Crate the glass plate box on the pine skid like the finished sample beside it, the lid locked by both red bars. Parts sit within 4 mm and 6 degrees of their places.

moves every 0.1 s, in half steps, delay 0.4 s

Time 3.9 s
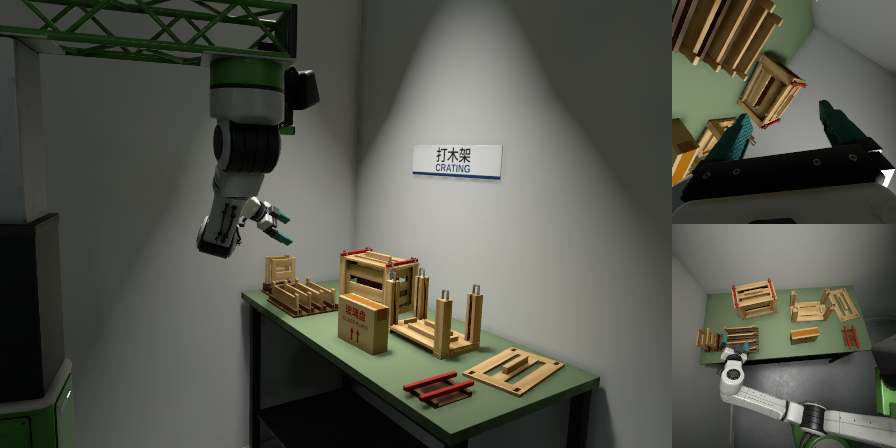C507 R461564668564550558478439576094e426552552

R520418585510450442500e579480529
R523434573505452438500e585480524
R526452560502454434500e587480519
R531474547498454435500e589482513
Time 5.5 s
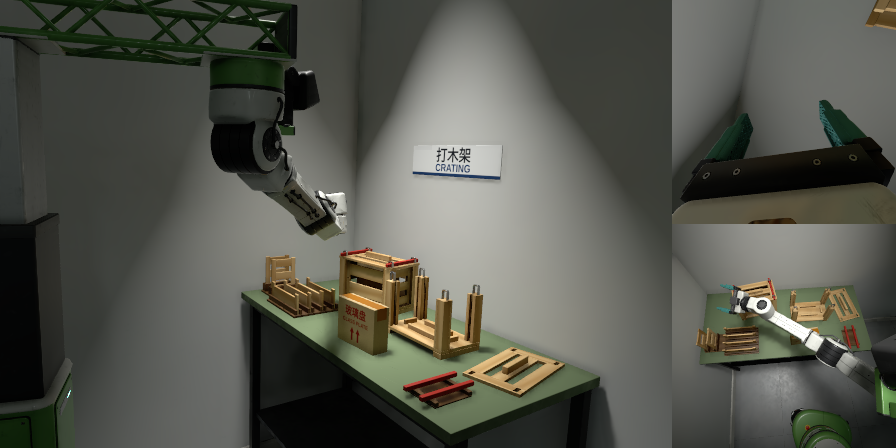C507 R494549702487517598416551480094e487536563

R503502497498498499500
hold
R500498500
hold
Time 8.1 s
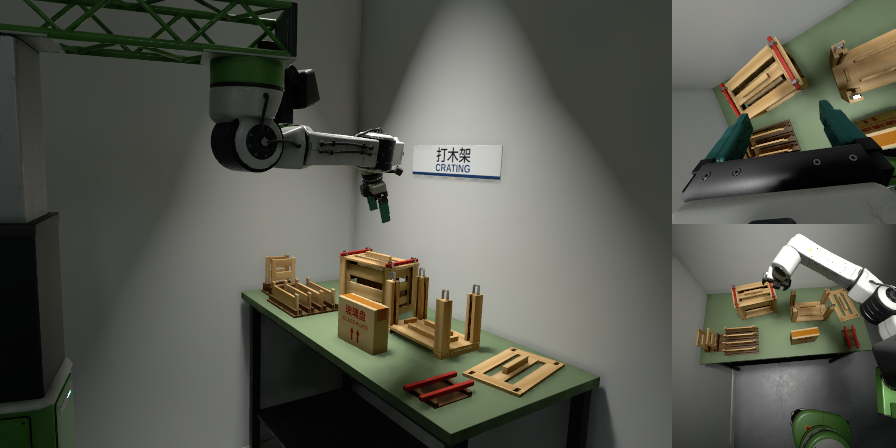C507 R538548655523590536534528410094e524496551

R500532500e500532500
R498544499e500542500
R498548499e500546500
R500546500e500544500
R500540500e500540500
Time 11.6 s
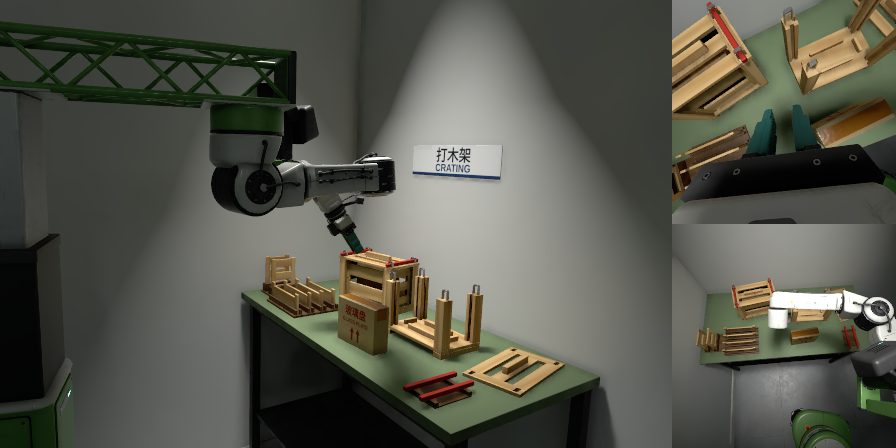C507 R519574634552584518532500405026e525511550

B502548526
R498498499 B501551528
B501553529
B502553528
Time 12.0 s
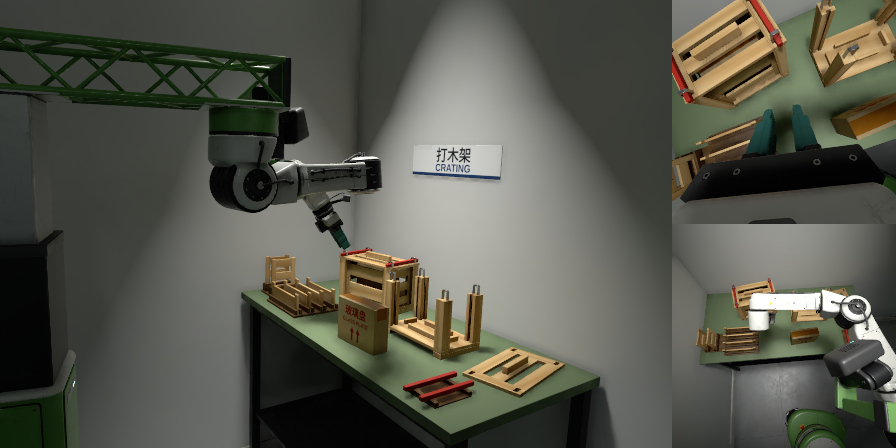C507 R507574653551584520537500407026e517511570

B502550527
B502547525
B501542523
B501536519
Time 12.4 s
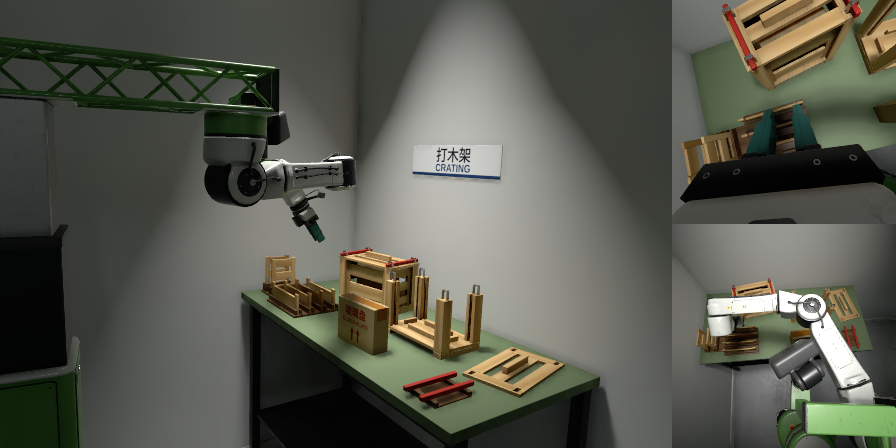C507 R484575684549584524544500410026e500511602

B501528515
B501519511
B501510506
hold
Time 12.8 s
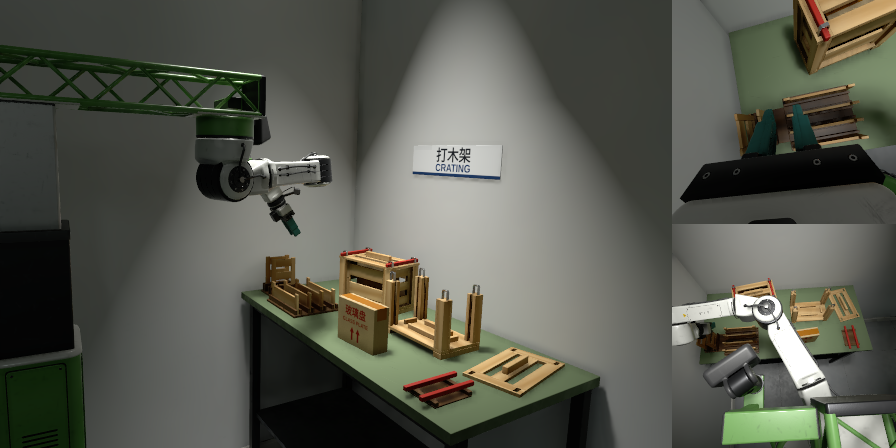C507 R460575712547584528551500414026e482511631

hold
hold
hold
hold
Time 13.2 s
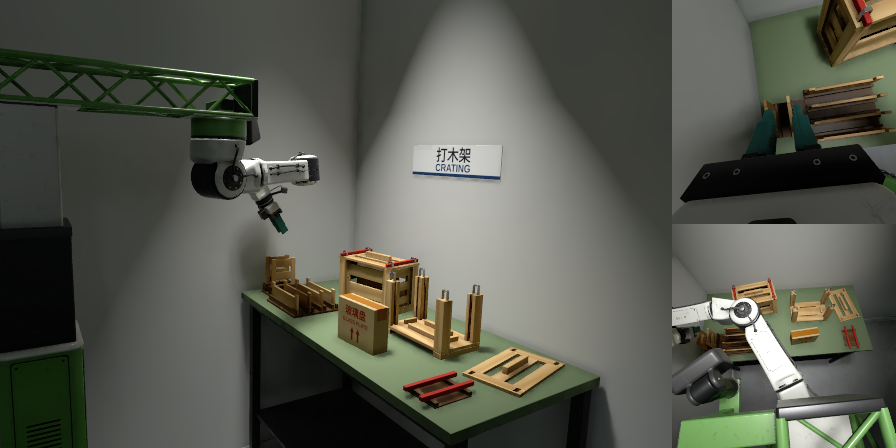C507 R448575723546584529554500416026e474511643

hold
R499516497
R496534494500502500500
R493560491
R494578489
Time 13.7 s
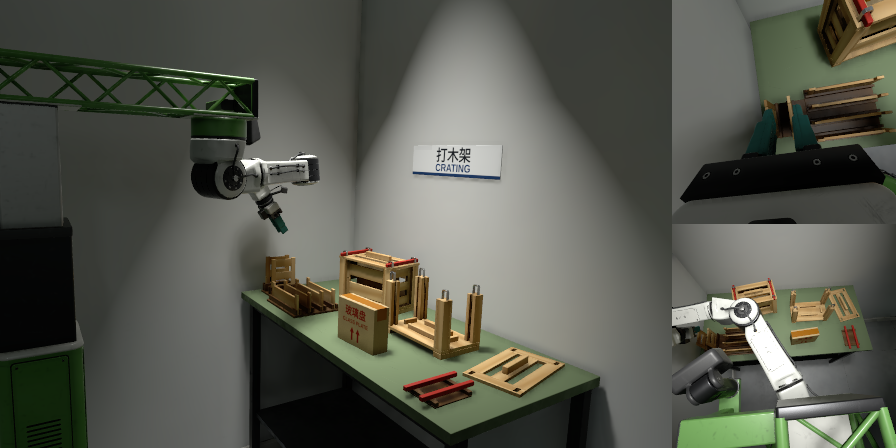C507 R449574723546584530554500416026e474511643

R495590490
R500588496
R504572500
R509554504
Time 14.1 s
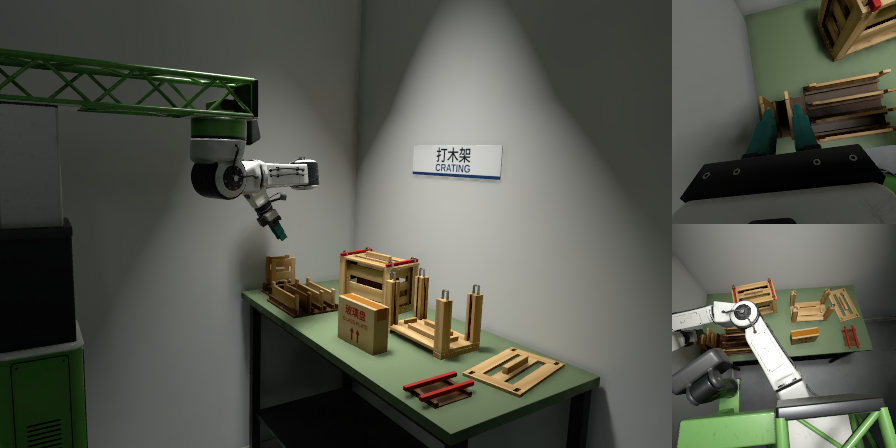C507 R448584722546584529553500415026e474514644

R510538506
R507530503
R504516501
hold
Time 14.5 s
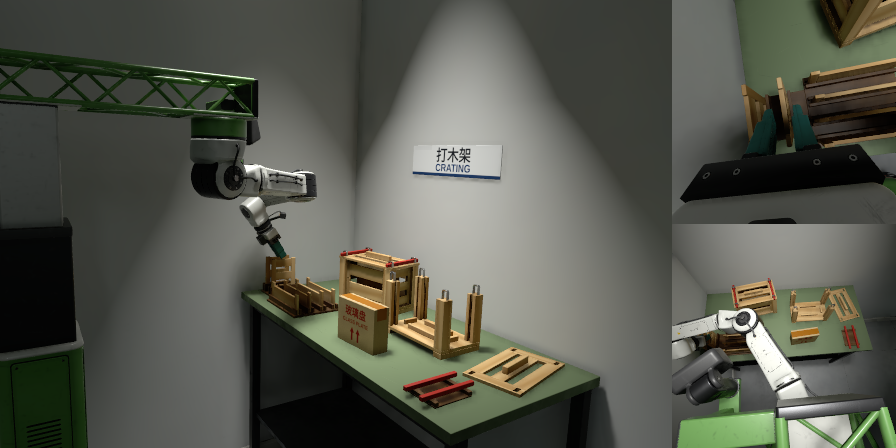C507 R448600721546584529553500415026e472524644

hold
R500498500500500500474
hold
hold
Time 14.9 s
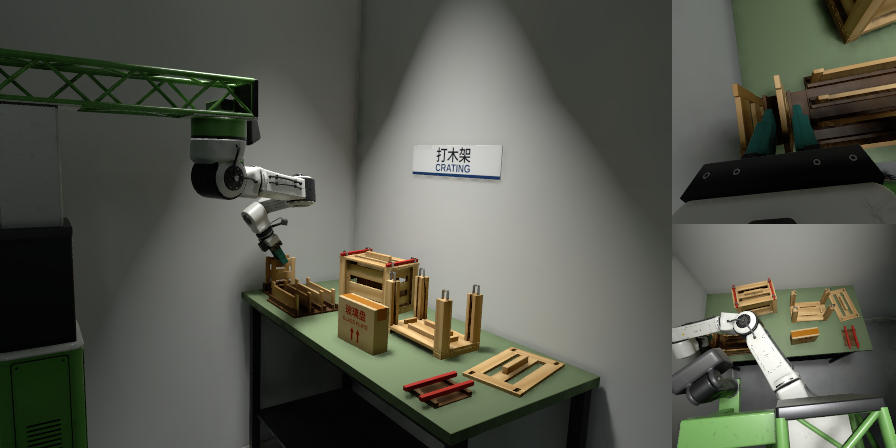C507 R449606722546584529553500415026e471528644

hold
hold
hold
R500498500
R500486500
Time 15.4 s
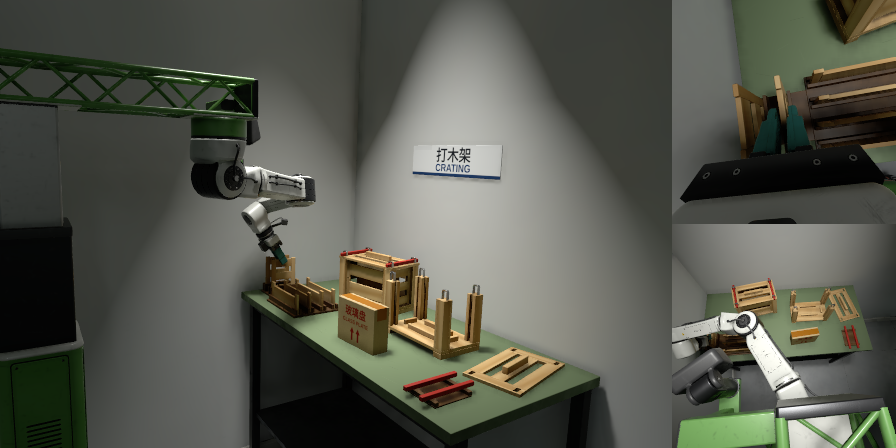C507 R449606722546584529553500415010e471528644

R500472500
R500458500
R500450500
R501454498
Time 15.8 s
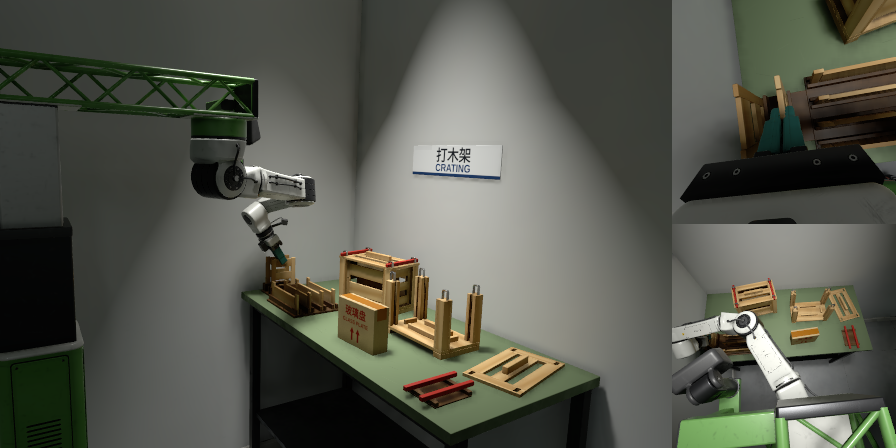C507 R450606722546584529553500415007e471528644

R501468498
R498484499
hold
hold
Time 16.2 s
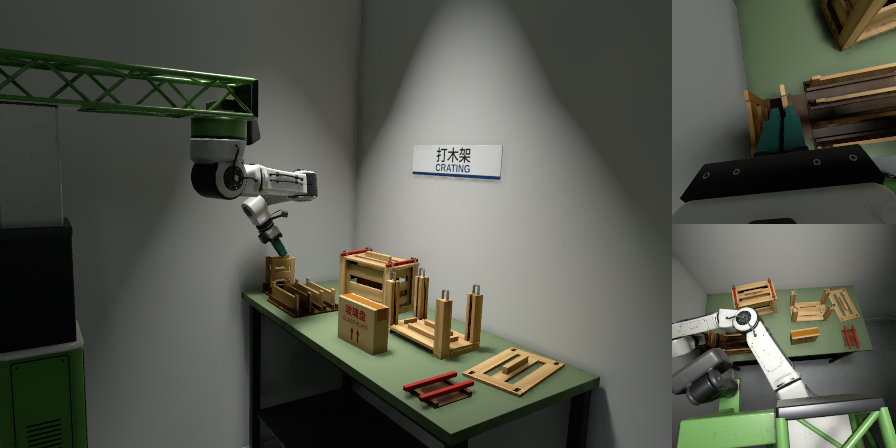C507 R449597722546584529553500415006e473524644

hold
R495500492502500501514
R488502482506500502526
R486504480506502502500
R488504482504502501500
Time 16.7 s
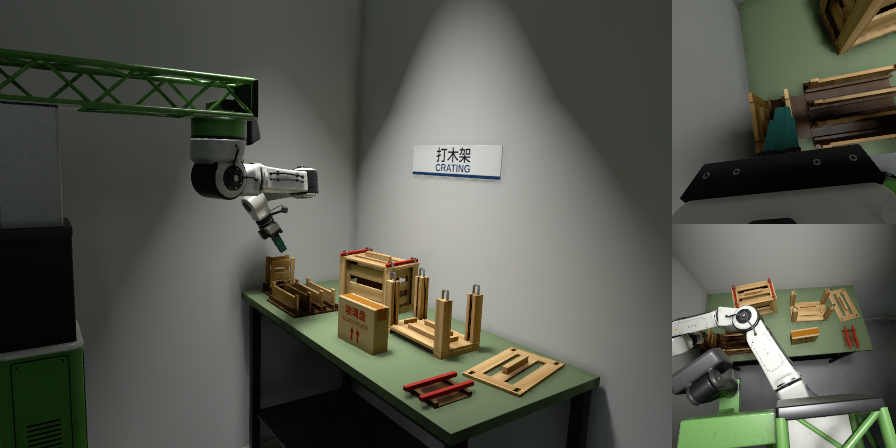C507 R449594722546584529553500415000e473521644

R493502491
R497500497502500501500
hold
hold
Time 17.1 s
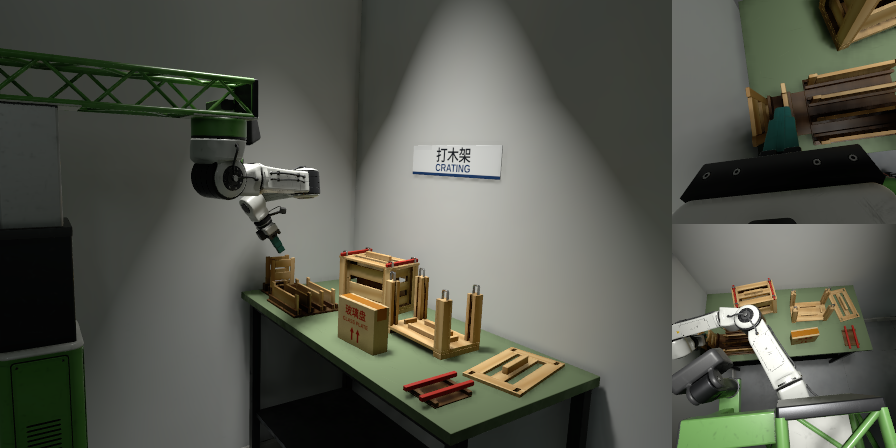C507 R447594719545584531553503415002e475522643

hold
hold
R504514501499500502500
R509530505499498502500
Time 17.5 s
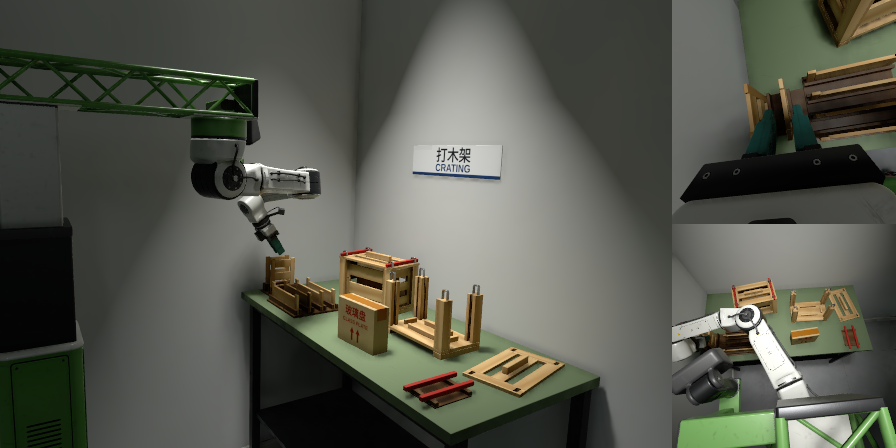C507 R446595718545583532553504415026e475522642

R510540506
R508540507
R508536507
R507528505
R504514501
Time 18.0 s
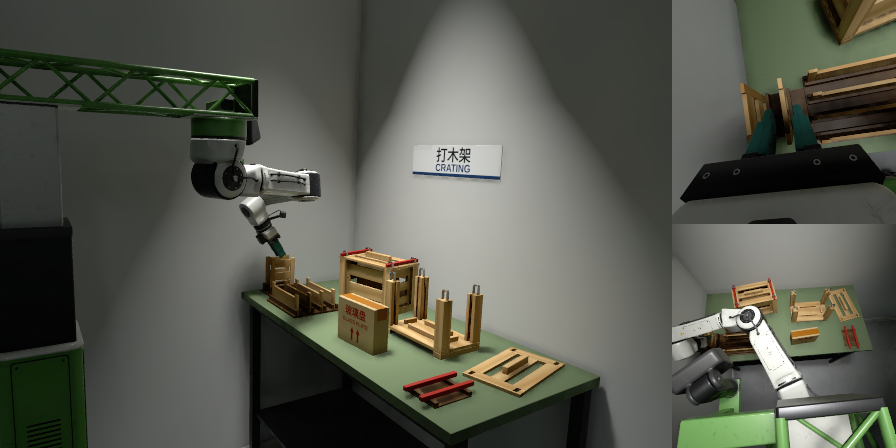C507 R448599719544584532553504415026e476524642

hold
hold
R500500500500500500474
hold
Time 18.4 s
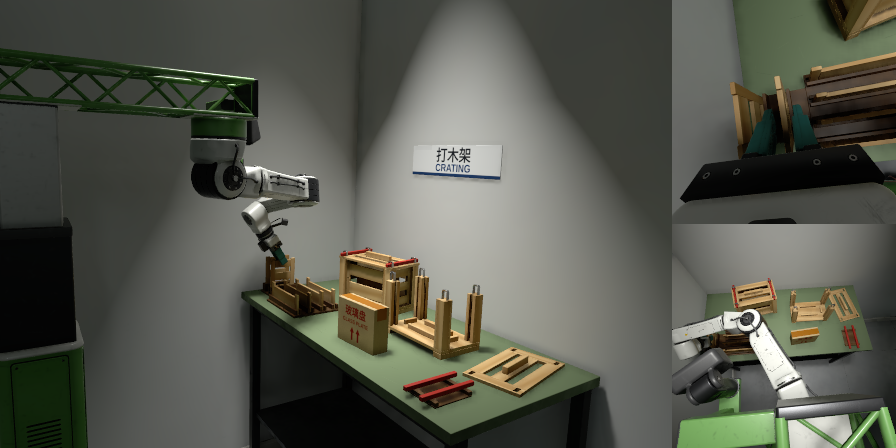C507 R449606720544584532553505415026e474528642

hold
R500498500
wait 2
R500496500
R500486500
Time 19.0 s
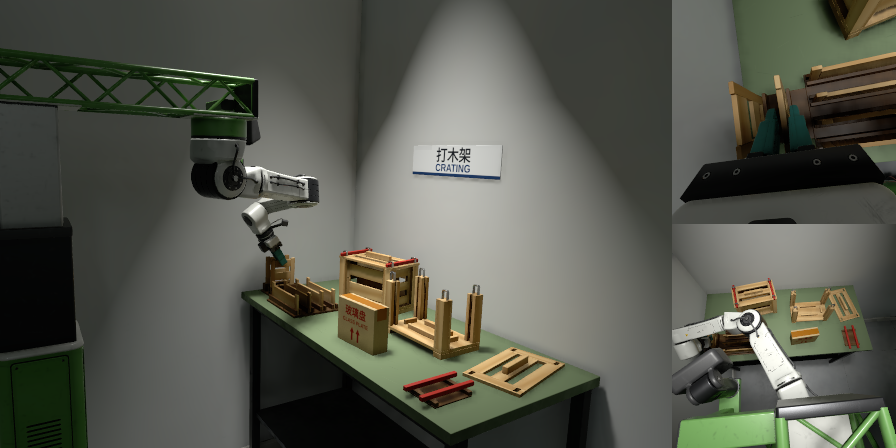C507 R449606720544584532553505415014e474528642

R500474500
R500458500
R498450499
R500454500
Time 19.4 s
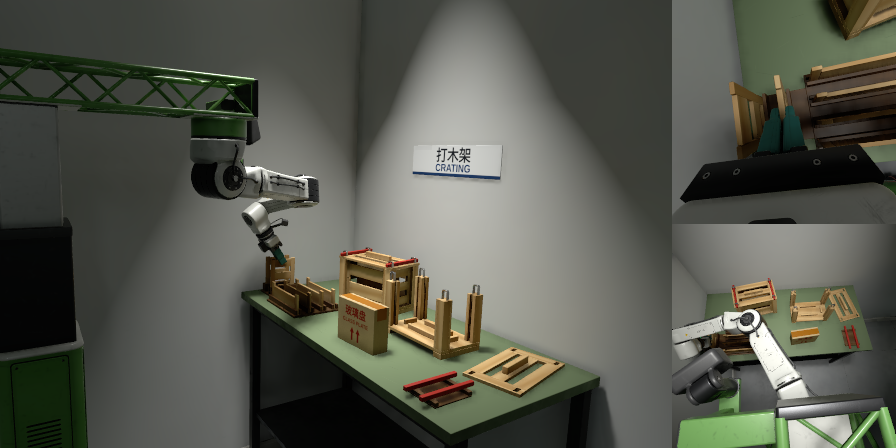C507 R449605720544584532553505415007e474528642

R500468500
R501482498
hold
hold
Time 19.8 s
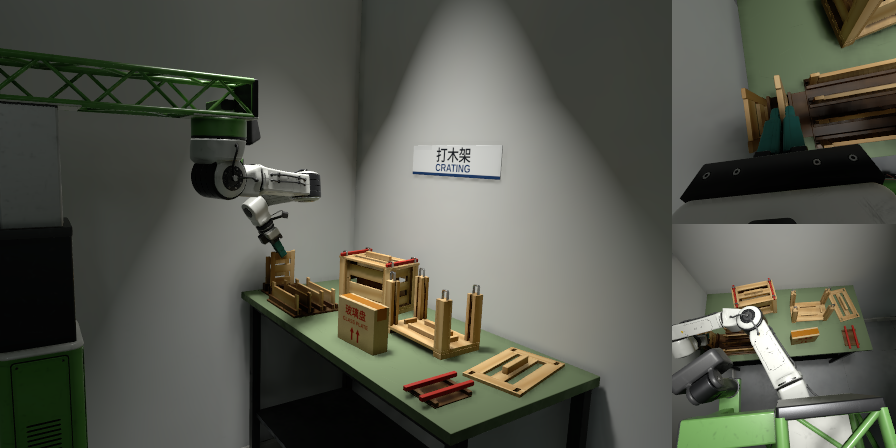C507 R449597720544584532553505415007e476524642

hold
R509488493
R522472483
R539452470
R552438460
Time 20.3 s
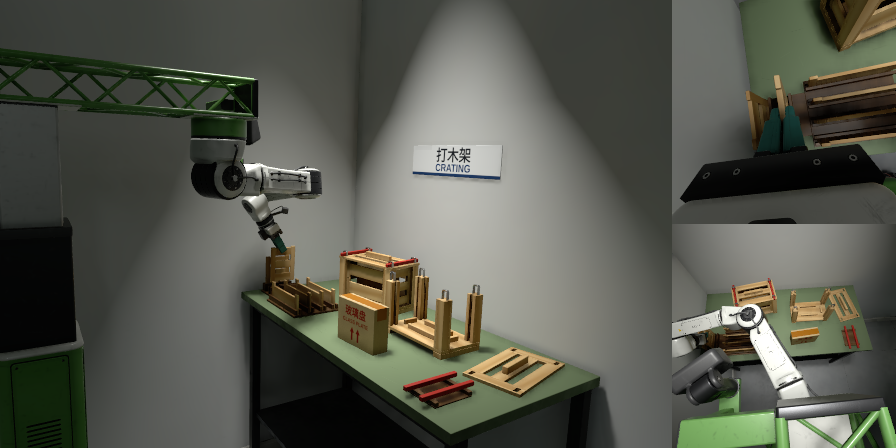C507 R449594720544584532553505415007e476522642

R559428452
R562426451498500499500
R564424452
R565424450
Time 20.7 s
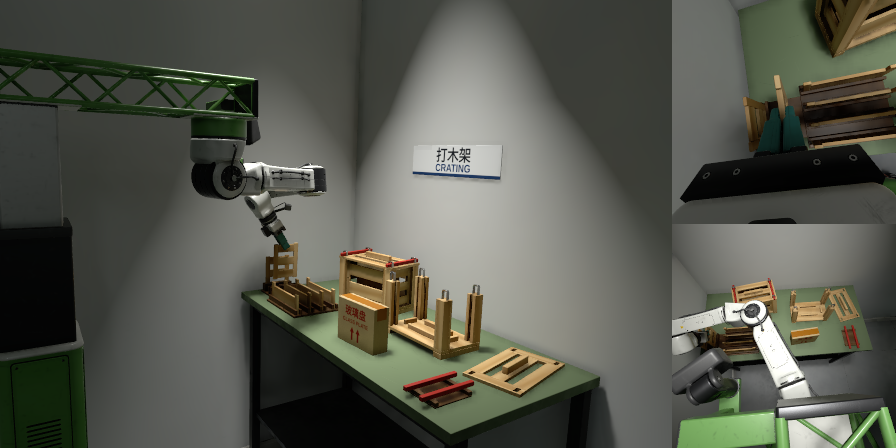C507 R454589717544584532553505416007e481518638

R565426448
R567428449498500499500
R570434448
R574442443
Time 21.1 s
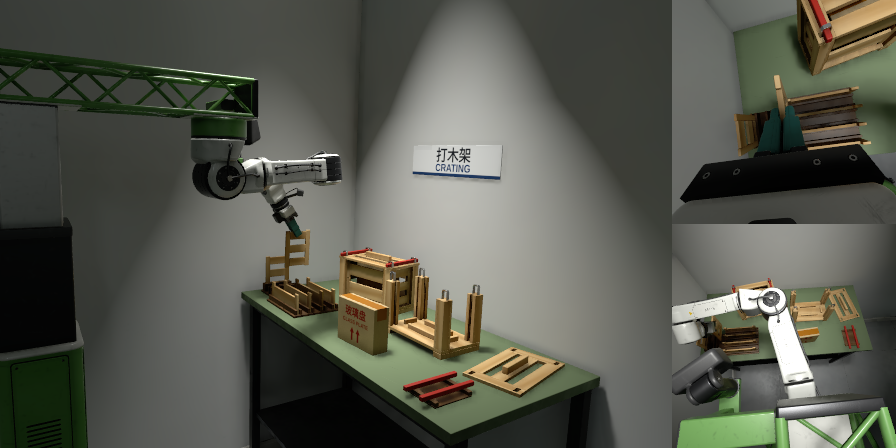C507 R466573707544584532553504416007e494508626

R578454438498502499500
R582466438
R586478435498500499500
R588488433
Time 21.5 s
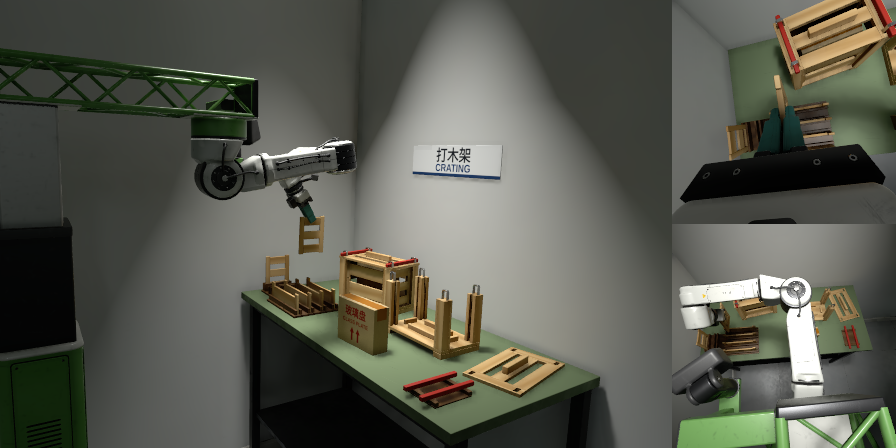C507 R481558696544584532554504416007e503499611

R586496433
R586500433498500499500
R587500431
R589498432499500497500
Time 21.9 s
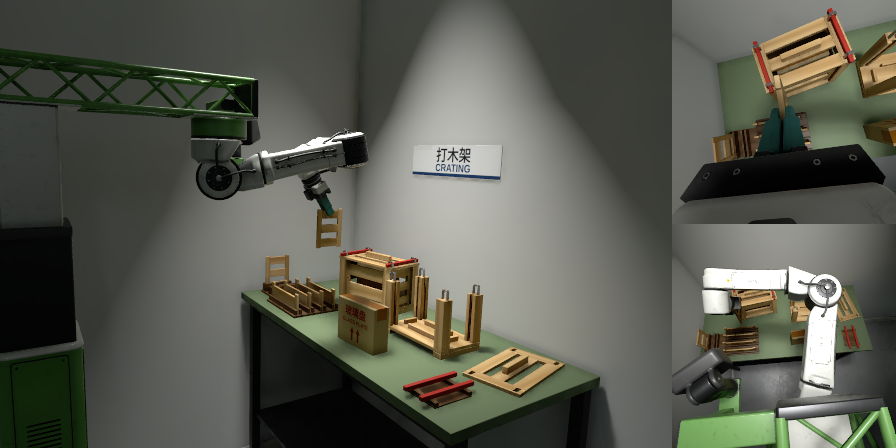C507 R498551682545584531553503415007e511494592

R589498432497500497500
R586500433
R586504433
R586508433
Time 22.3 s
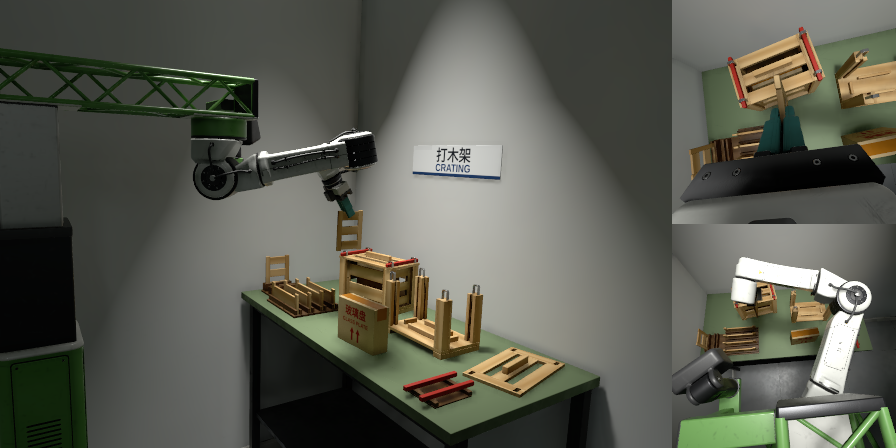C507 R516550668545584530553502415007e515495572

R588510433
R586512435
R580514437
R574516443
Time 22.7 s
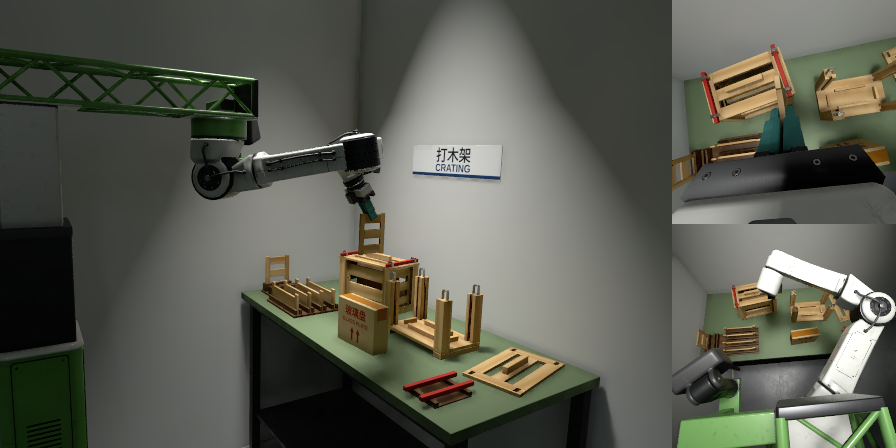C507 R534551654546584529554500416007e515497554

R558514456
R537510471
R517504485
R506500496
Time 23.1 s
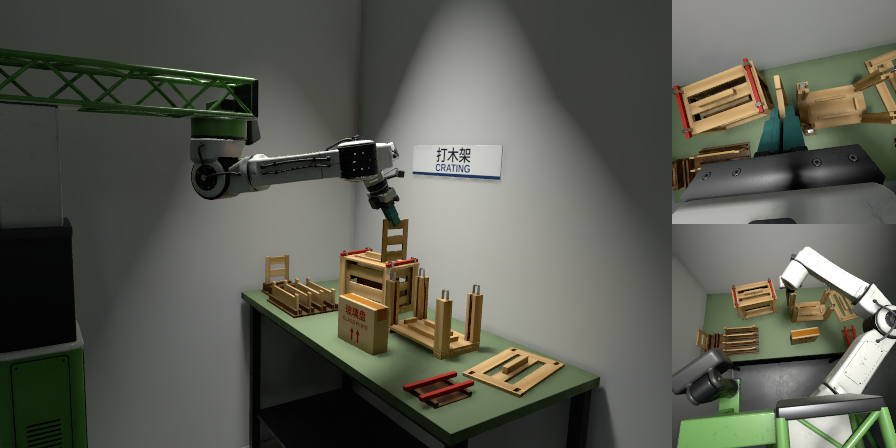C507 R552553640546584529554500416007e513502541

R500498500498500499500
hold
hold
hold
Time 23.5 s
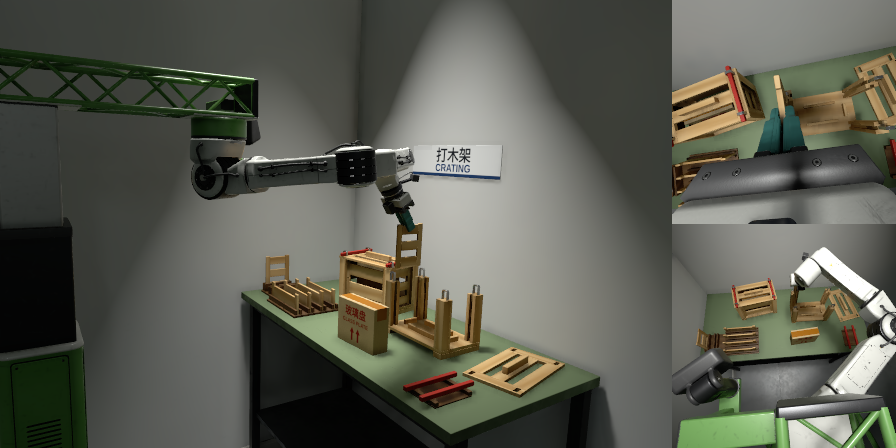C507 R561556633546584529553500415007e512505536

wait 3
R499510502
R500524504
R500538504
R499540502
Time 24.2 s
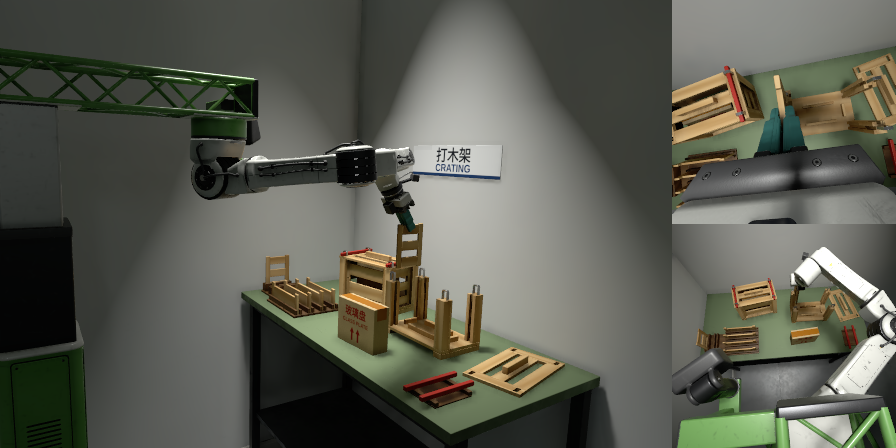C507 R561556633546584528553499415007e512504537

R500534500
R500526500
R500526500
R499534497
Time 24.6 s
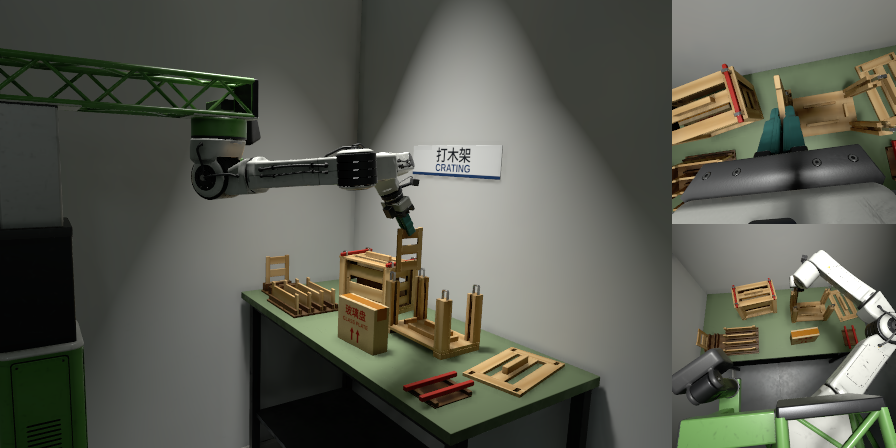C507 R561560634546584528553499416007e513507537

R499550497
R500566500
R500574500
R498574499
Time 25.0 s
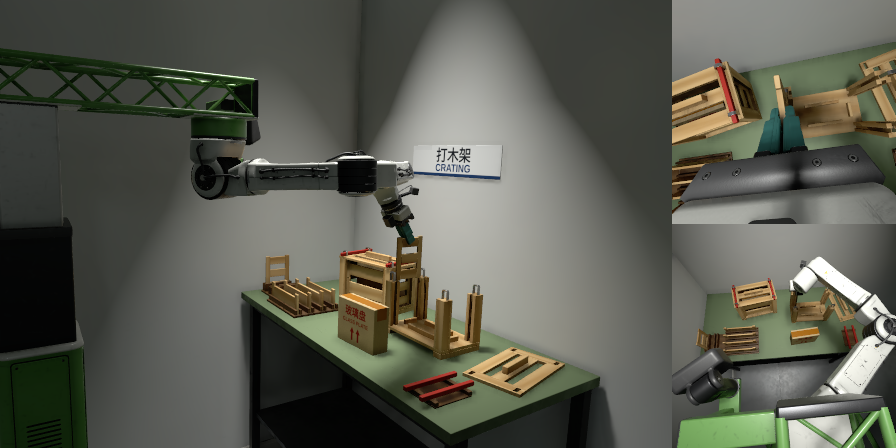C507 R562567634546584528553499415007e513511537

R500574500
R500574500
R500566500
R498554499
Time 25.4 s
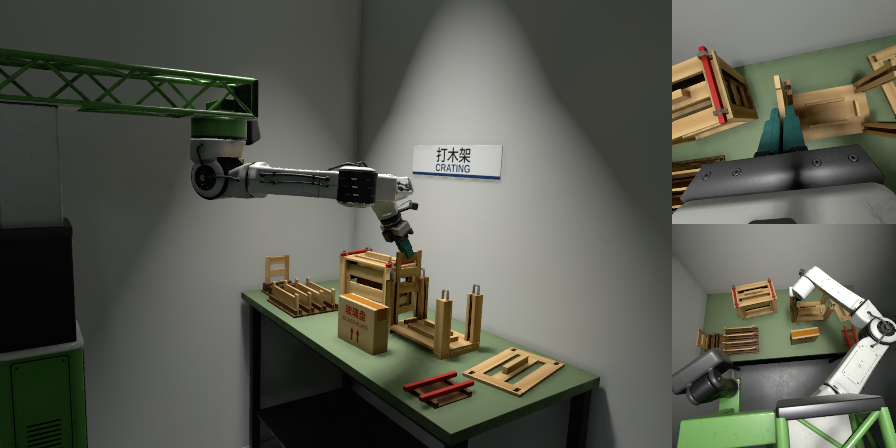C507 R561580634546584528553499415007e513518538

R498540499
R500526500
R500510500
hold
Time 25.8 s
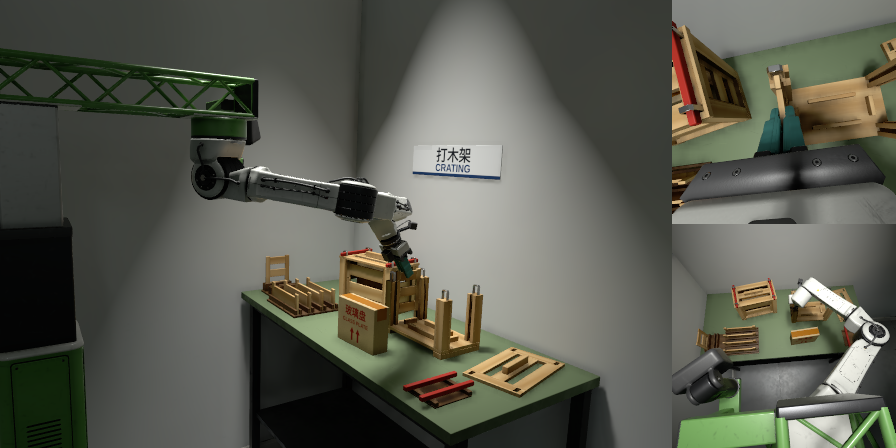C507 R562595634546584528553499415007e513527539

R498500499
hold
hold
R500500500500500500515
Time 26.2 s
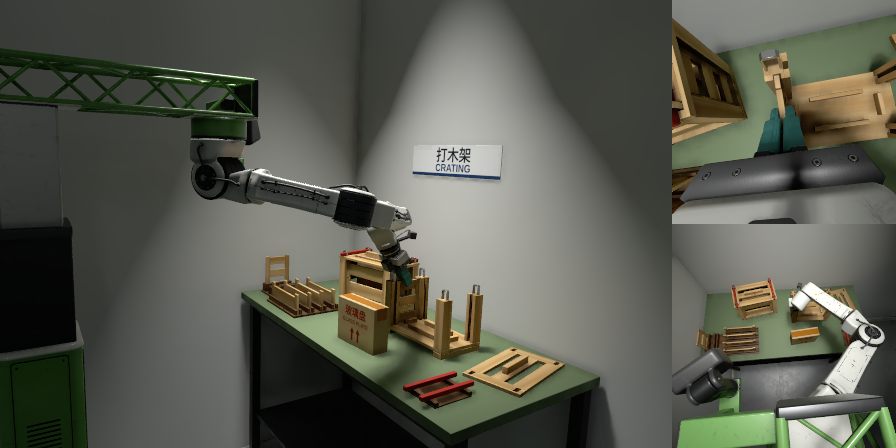C507 R561601634546584528553499415007e512530540

hold
hold
hold
hold
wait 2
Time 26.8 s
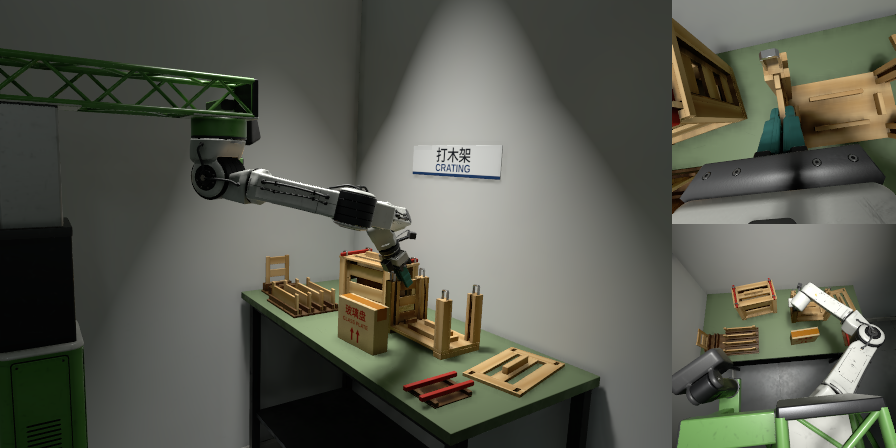C507 R561601633546584528553499415007e512530540

hold
R500480500
R497458501
R491434507
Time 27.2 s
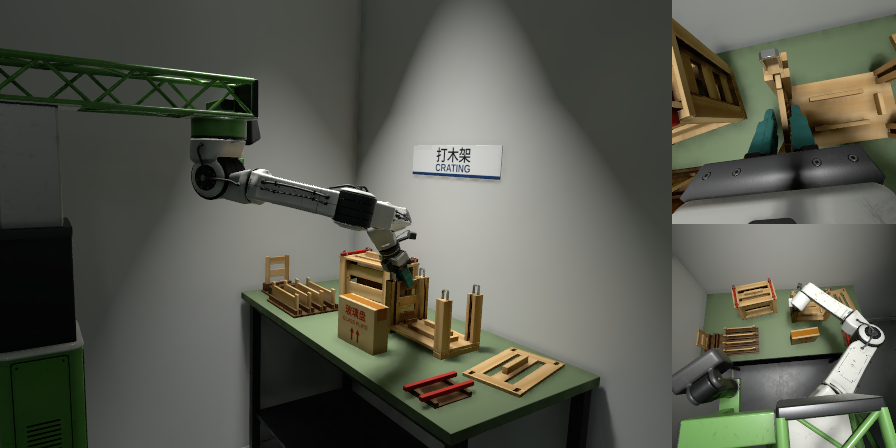C507 R561602633546584528553499415022e512531540

R479420515500500500503e507450505
R460416532e509442514
R441426546500500500504
R426456559502500501500
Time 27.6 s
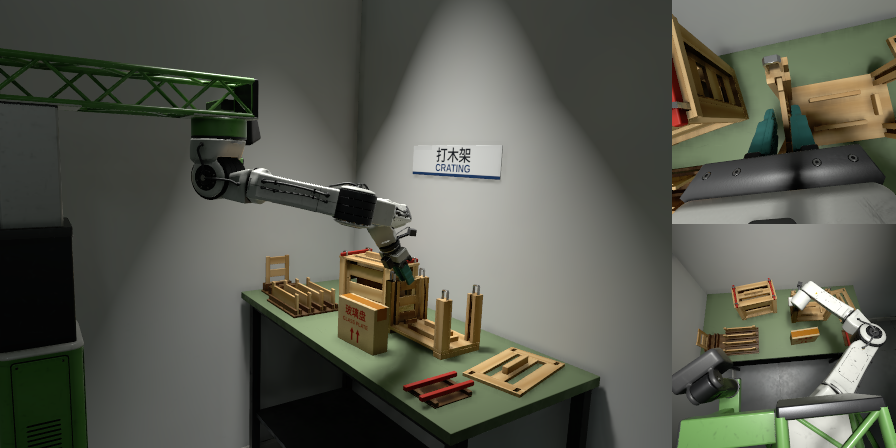C507 R561598634546584529553499415022e513528539

R417480569
R412500571503500499500
R412508571
R411514568
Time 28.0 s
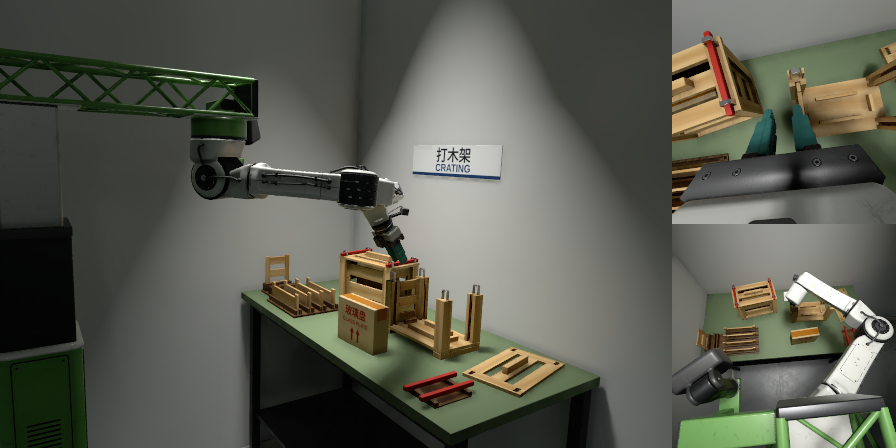C507 R554581640546584529553499416026e514518542

R412514571
R410514570
R412512571
R411512568
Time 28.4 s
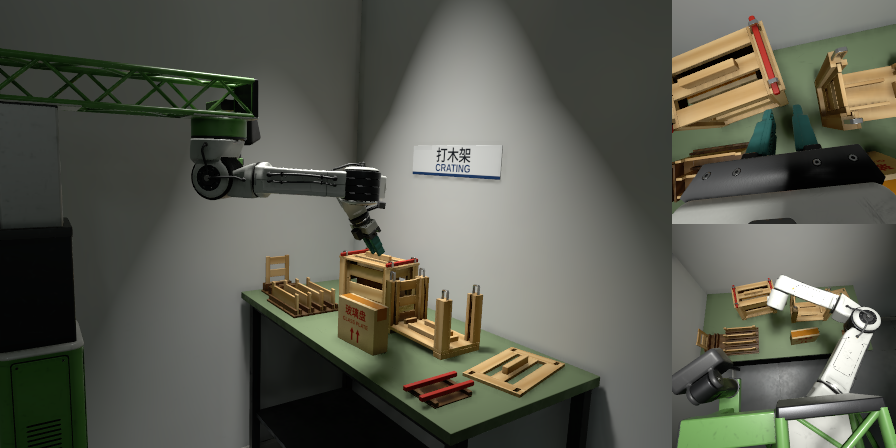C507 R536580654547583530554500416026e517517555

R412512571
R410512570
R410512570
R413512569
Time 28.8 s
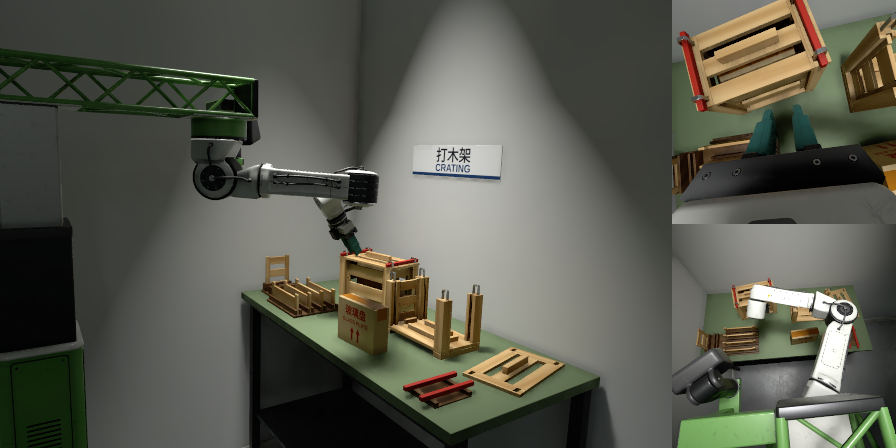C507 R517583669547583530553500415026e517520574

R413512569
R410512570
R410512570
R413512569
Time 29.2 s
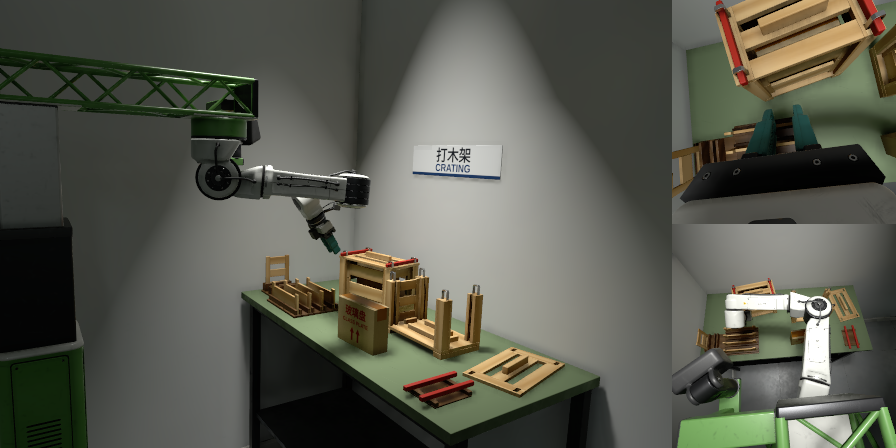C507 R499585684547583530553500415026e512523595

R413512569
R411512568
R410512570
R412512571
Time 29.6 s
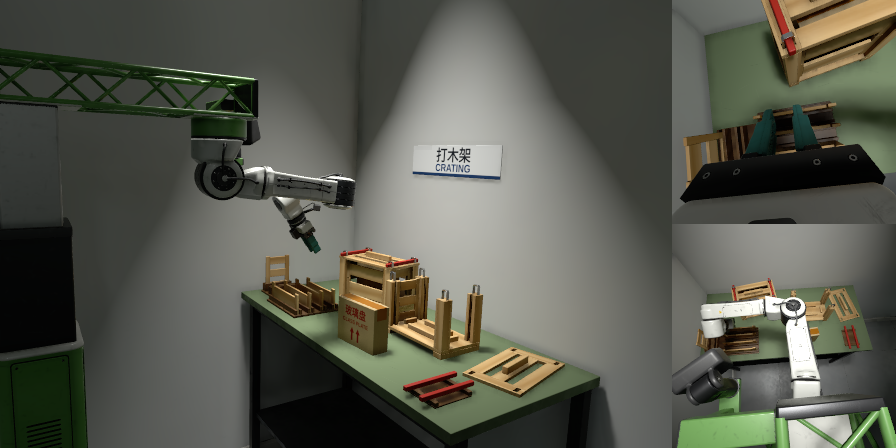C507 R480588699547583530553500415026e501527616

R413512569
R416512566
R423510560
R439506545
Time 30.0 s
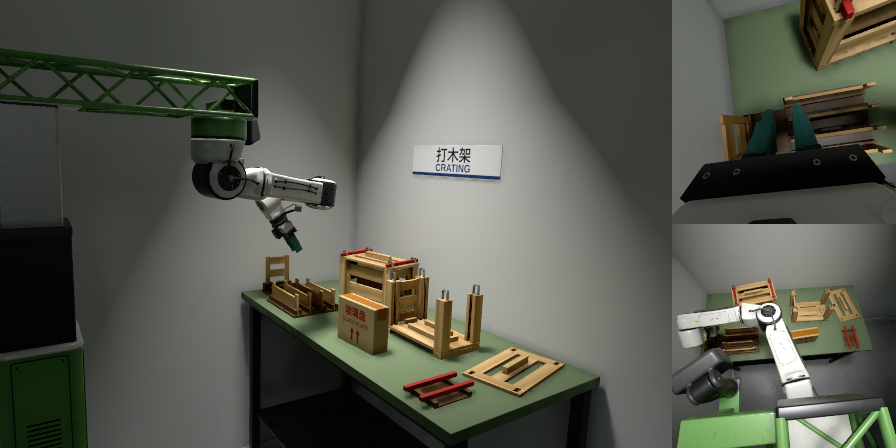C507 R462591714547583529553500415026e486529633

R461504530
R481502516
hold
hold
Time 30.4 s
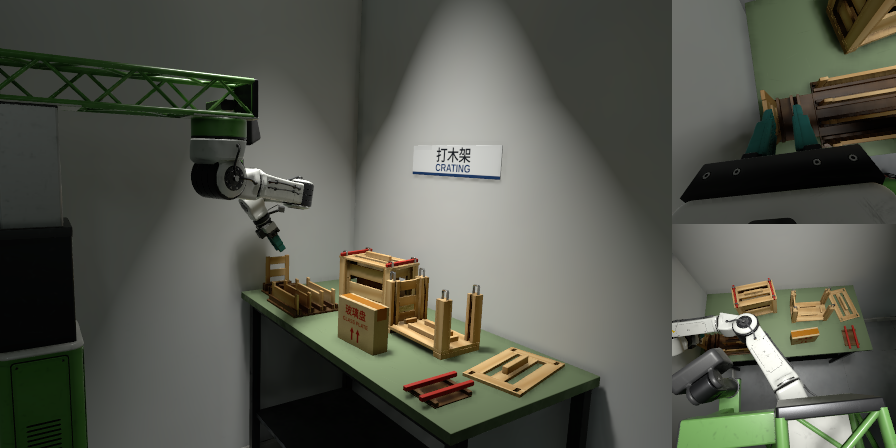C507 R444594728547583529553500415026e467530646

hold
hold
hold
hold
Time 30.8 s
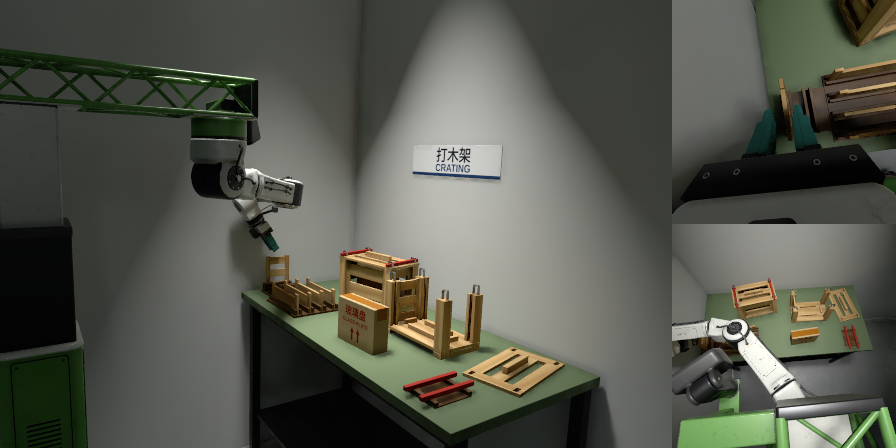C507 R439595732547583530553500415026e460531649

R501498498
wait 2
R500500500
hold
R502508501
R506522502
R509534504
R510540506
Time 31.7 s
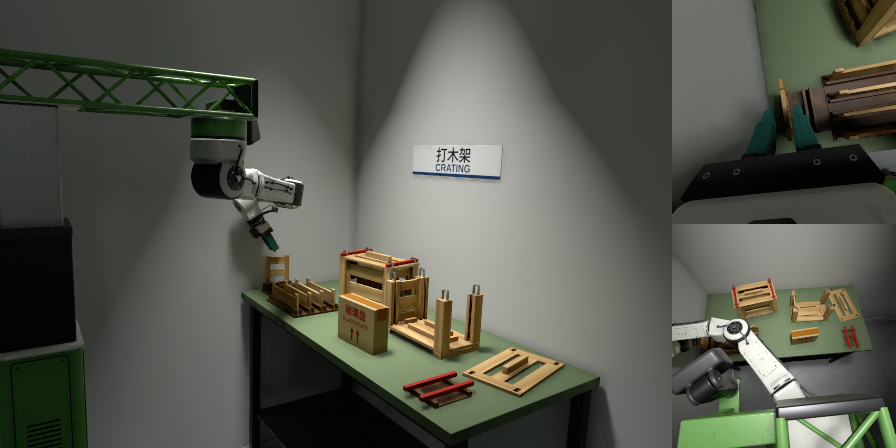C507 R439594732547583530554500416026e461531649

R510538506
R509532505
R506522502
hold
